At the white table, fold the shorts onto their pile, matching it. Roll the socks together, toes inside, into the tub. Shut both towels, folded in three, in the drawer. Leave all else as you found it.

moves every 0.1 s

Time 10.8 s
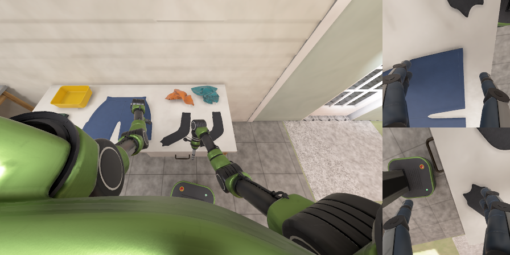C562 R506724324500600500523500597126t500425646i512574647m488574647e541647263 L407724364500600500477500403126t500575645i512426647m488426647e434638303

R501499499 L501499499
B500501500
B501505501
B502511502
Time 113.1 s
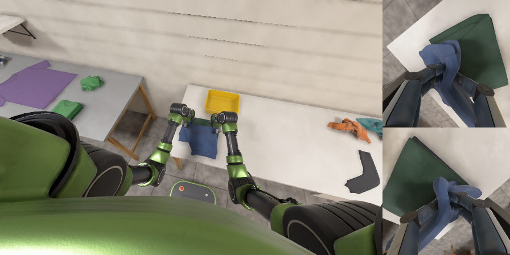C562 R538698348499600493550495413005t500488644i512510645m488511646e554652251 L495698358498600493576506564005t500513643i512492645m488490645e454653269

R505518520 L505518521499500500500
R505518521499500500500 L504518521
R505518521 L504518521
R505518521 L504518521500500500500
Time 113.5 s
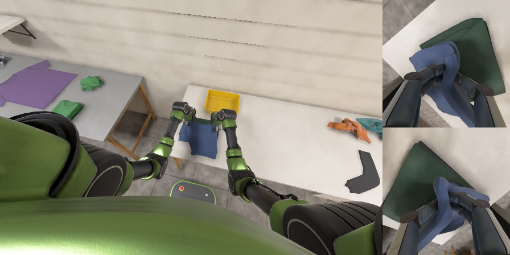C562 R540706356498600491550493413005t500488644i512510645m488511646e554650258 L496706366498600492576507564005t500513643i512492645m488490645e456651277

R505518521 L505518521
R505517521500500500500 L505517521
R506517522 L505516522500500500500
R506516522 L505516522i500510496
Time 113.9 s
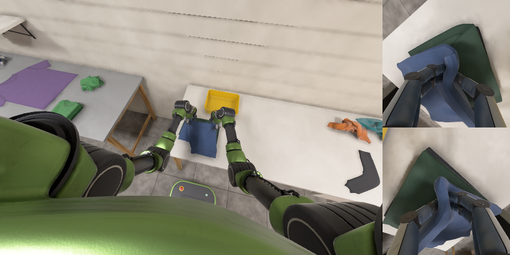C562 R541711363498600491550493414005t500488644i512510645m488511645e554646266 L498711373498600491576507564005t500513643i512492645m488490645e458649284

R506516522500501500500 L505516522499500500500
R505516522 L505516522
R505515522500500500500 L505515522
R505513519 L504512519
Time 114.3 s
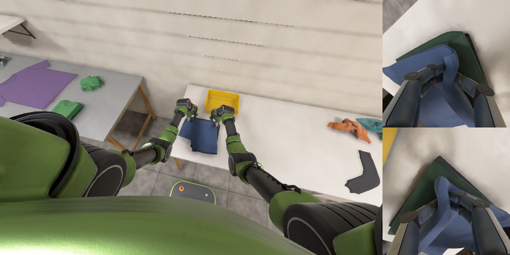C562 R543718371498599490549492413005t500488644i512510645m488511645e554641276 L500718381498599490576508564005t500513643i512492645m488491644e461644293

R504509515 L503509515501500500500
L502504508
R501501503 L501501503
hold
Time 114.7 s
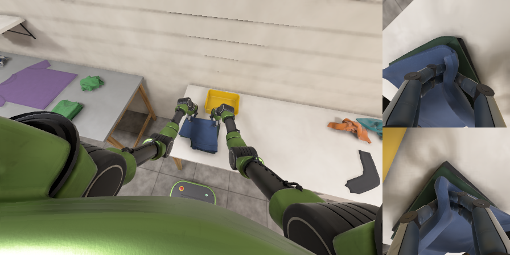C562 R544720374498599490549492413005t500488644i512510645m488511645e555638281 L501720384498599490576508564005t500513643i512492645m488491644e463641298

hold
hold
hold
R500500501 L500501501
R500501502502500500500 L500502502502500500500
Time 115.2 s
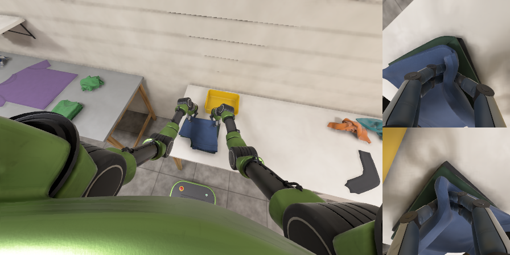C562 R544720374498599490549492413005t500488644i512510645m488511645e555637282 L501720385498600490576508564005t500513643i512492645m488491644e463641298

R500502504503500500500 L499503504503500499500
R501504504504500500500 L499504505504500499500
R501504504 L499504505
R501503503503500500500 L499504504503500499500
